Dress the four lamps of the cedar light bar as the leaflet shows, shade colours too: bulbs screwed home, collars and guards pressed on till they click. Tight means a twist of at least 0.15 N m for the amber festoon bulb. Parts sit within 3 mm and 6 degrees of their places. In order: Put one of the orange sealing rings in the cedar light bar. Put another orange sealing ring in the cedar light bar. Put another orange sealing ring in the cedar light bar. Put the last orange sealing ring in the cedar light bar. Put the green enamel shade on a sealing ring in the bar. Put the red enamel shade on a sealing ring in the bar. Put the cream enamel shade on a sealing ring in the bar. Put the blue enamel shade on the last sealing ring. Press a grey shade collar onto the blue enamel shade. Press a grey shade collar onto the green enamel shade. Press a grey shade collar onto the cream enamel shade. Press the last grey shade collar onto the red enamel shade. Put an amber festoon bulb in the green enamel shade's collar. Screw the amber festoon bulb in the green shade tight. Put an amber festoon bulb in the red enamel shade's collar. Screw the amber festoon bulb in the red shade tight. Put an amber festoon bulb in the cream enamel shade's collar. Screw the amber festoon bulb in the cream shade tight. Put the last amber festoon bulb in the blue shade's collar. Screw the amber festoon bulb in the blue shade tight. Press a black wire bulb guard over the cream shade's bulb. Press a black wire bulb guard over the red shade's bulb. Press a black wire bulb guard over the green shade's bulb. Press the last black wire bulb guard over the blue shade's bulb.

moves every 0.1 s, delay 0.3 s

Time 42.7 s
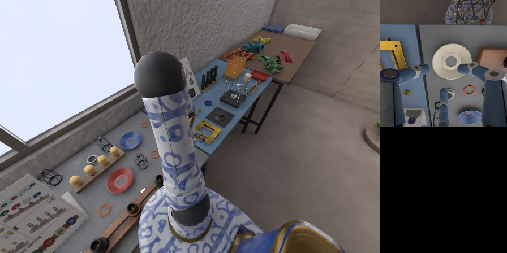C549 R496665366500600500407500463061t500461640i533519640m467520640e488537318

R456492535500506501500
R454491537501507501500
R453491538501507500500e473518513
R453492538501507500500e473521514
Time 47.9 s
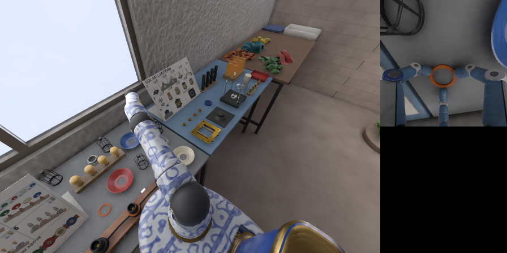C549 R424692424504600501400504496047t500466635i526515633m474515632e456609352

hold
hold
R500499500
hold
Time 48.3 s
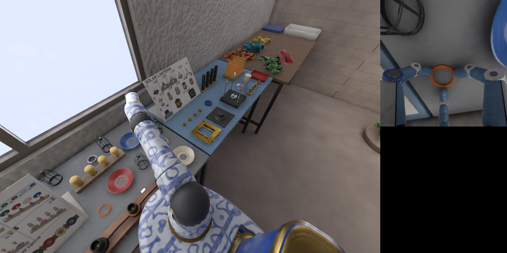C549 R424692424504600501400504496046t500467635i526515632m474515633e456609352

R501498500
R501497500i499500500
R500496500
R500494500
R500490499
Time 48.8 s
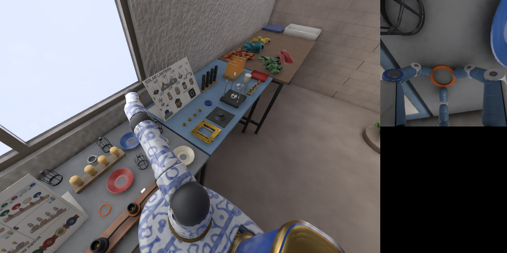C549 R425692424504600501400504496045t500467634i525514632m475515633e456608352

R501483498m501499499
R503476496i499499500
R508468492
R513462487500499499500
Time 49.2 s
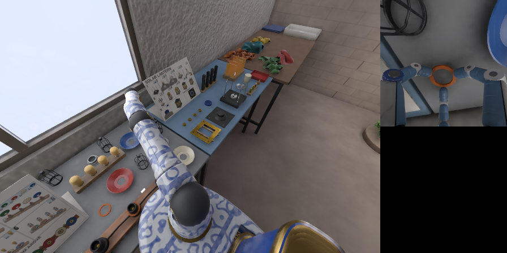C549 R424688424504600501400504496045t500467634i525515632m475515633e455604351

R519458481500498499500
R523457476499496499500e502445475
R528461472499494499500e506447473
R531469469499492499500e510450472
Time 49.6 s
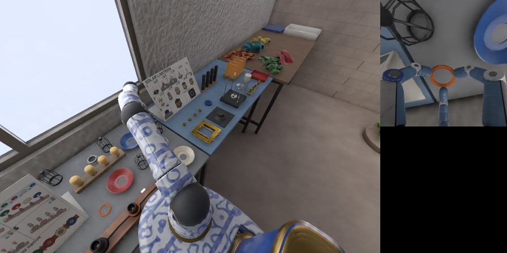C549 R429675419504600501400504495045t500467634i525514633m475514632e454583345

R535480465499491499500e514454472
R538489461499490499500e517459473
R539493460499489499500e520463473
R540494460499489499500
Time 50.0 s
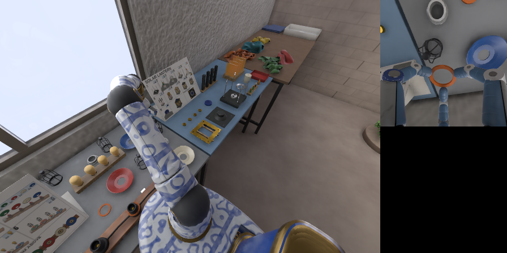C549 R441660407503600502401504486045t500467634i525514633m475514632e458561333

R537495463499491499500
R533495467499492499500
R526496474499495499500
R521497480499497499500
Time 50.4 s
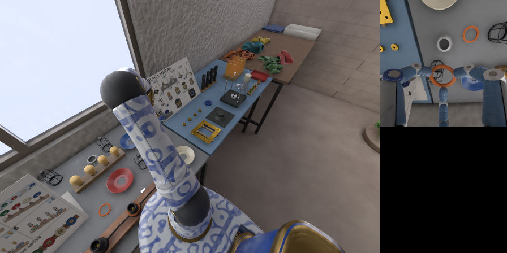C549 R457657390503600503405504470045t500467634i525514633m475514632e468546321

R514499487
R509499492
R504499496499500499500
hold
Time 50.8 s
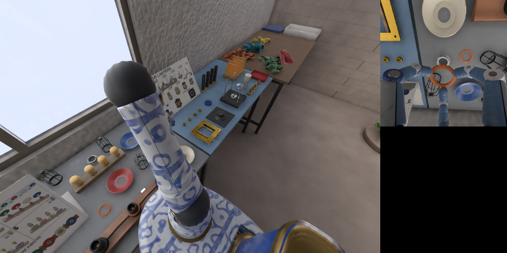C549 R467655380503600503407504464045t500467634i525514633m475514632e475540316

R500500500i499499499
hold
hold
hold
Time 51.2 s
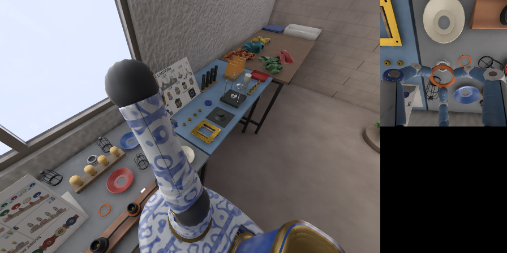C549 R469655378504600502407504464045t500467634i525514633m475514632e475540315

B499501500
B496505500
B492512500
B487518500
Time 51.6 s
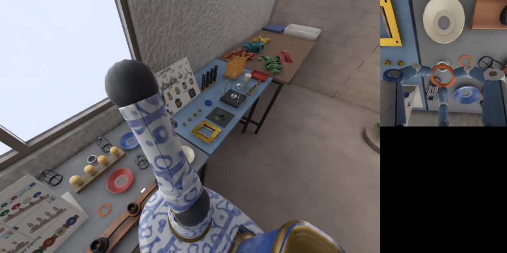C549 R469655378504600502407504464045t500467634i525514632m475514632e475540315

B483523500
B480528500
B477532500
B475535500
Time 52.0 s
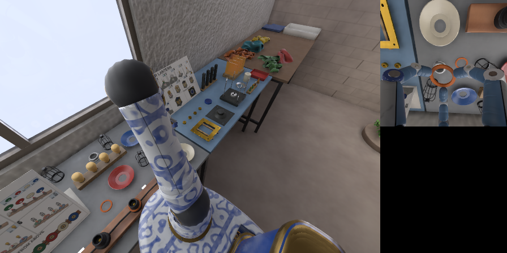C549 R469655378504600501407504464045t500467634i525514632m475514632e475540313

B474537500
B473538500
B473537500
B475535500
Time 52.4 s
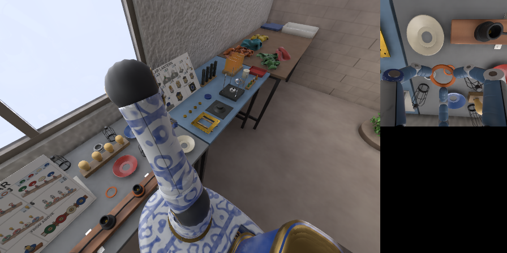C549 R469655378504600502407504464045t500467634i525514632m475514632e475540313

B477532500
B480529500
B483524500
B487518500
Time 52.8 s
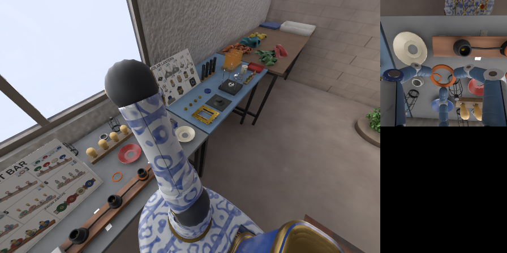C549 R469655378504600502407504464045t500467634i525514632m475514632e475540313

B491512500
hold
hold
hold
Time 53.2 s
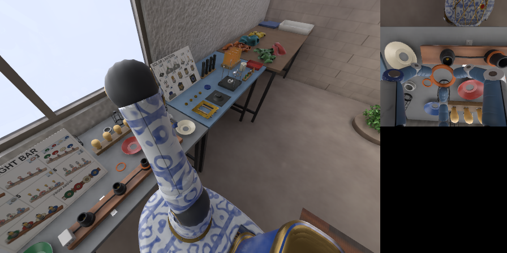C549 R469655378504600502407504464045t500467634i525514632m475514632e475540315

hold
hold
hold
R500503500
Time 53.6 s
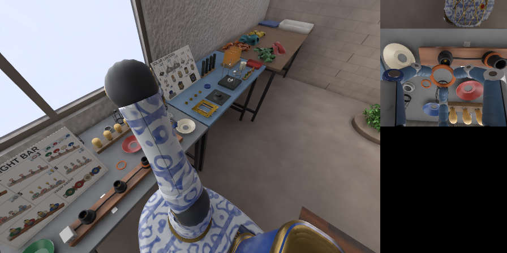C549 R469655378504600502407504464045t500467634i525514632m475514632e475540315

R500507500
R500514499
R500519499
R499519499
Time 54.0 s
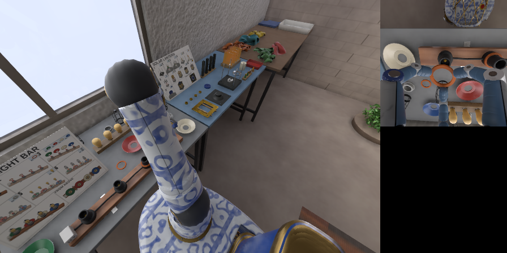C549 R469656378504600502407504464045t500467634i525514632m475514632e475540316

R500515499
R500509500
R500504500
hold
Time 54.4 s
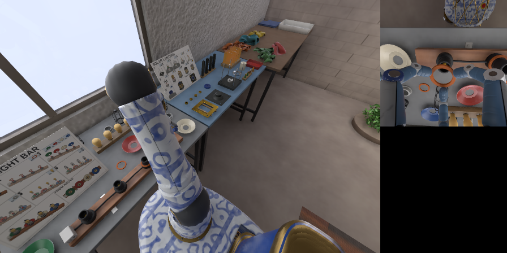C549 R469663378504600501407504464045t500467634i525514632m475514632e473543320

hold
hold
hold
hold
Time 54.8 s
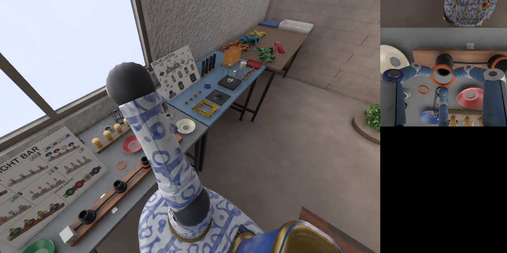C549 R469665378504600502407504464045t500467634i525514632m475514632e472543320

R499503499
R498506499
R498508500
R499509500
R500510500
R500511500
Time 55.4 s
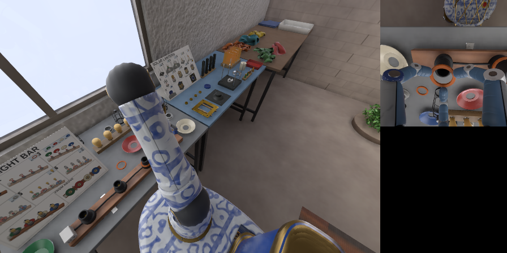C549 R468667377504600502407504464045t500467634i525514632m475514632e471544322

R500513500500500501500
R500514500
R500515500
R500515500
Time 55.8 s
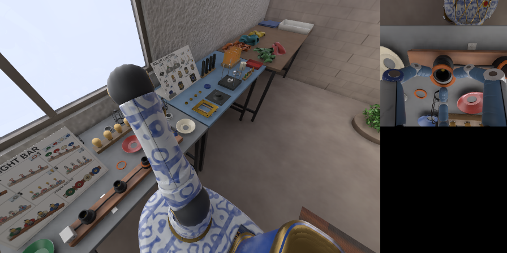C549 R468672377504600501407504464045t500467634i525514632m475514632e471547325

R500514499
R500510499
R499506500
R500502500
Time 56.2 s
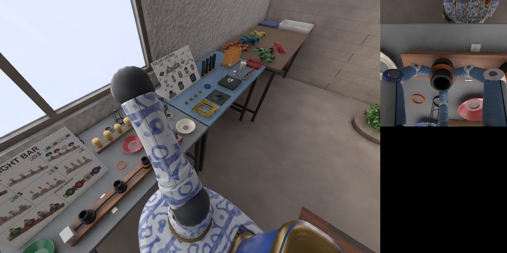C549 R468678377503600501407504464045t500466634i525514632m475514632e469550328

hold
hold
R500499500t500501500i499500500m501500500
R500498500t500501500i499500500m500499500
R500498500t500499501i501500500m499500500
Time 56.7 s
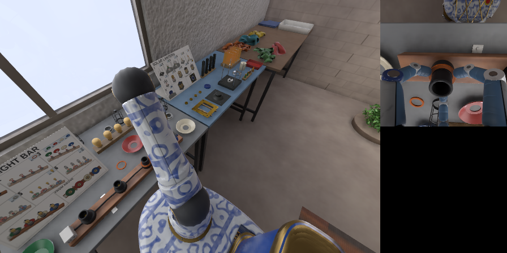C549 R468680377503600502407504464046t500466635i526514632m475514632e469551329

R500498500t500498501i502501500m498501500
R500495500t500497503i503501501m497502501
R500489500t500495506i507505508m493505508
R499481502t500497505
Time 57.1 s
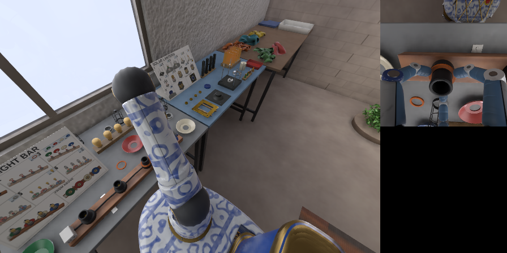C549 R468679377503600502407504464046t500465635i526514632m474514632e470550329

R498474505e501490486
R496472512500499500500t500498502
R494476521500498500500t500500499
R490486532499496500500t500501499
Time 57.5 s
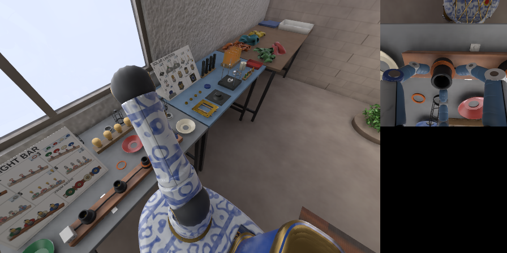C549 R468673378503600502407504464060t500461641i533518639m467519639e470547325

R487496542499494501500
R484504549499492501500
R483510552499491502500
R483517551500492502500
